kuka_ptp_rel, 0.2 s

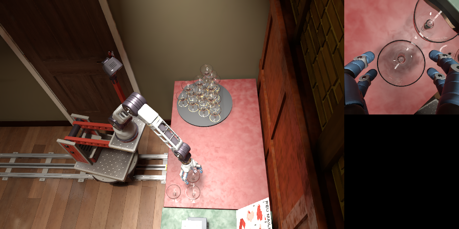R joints 21 30 106 -8 30 112, 866 -228 115, 21 -15 -97, -58 -81 0, 95, tips 19 -55 147, 18 56 147, -18 57 147, -18 -57 147. Torso joints 312. Base. Camera 1168 -876 1852, -27 50 -82, 95 28 -13

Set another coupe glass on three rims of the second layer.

PTP_REL {A1 0.07, A2 0.69, A3 0.22, A4 -0.21, A5 -0.90, A6 0.18}
GRIP(81.1)
SET_thumb({thumb_x 0.0, thumb_y 1.3, thumb_z 0.0})
SET_index({index_x 0.0, index_y -6.8, index_z -0.1})
SET_middle({middle_x 0.0, middle_y -5.6, middle_z 0.0})
SET_ring({ring_x 0.0, ring_y 6.7, ring_z 0.0})
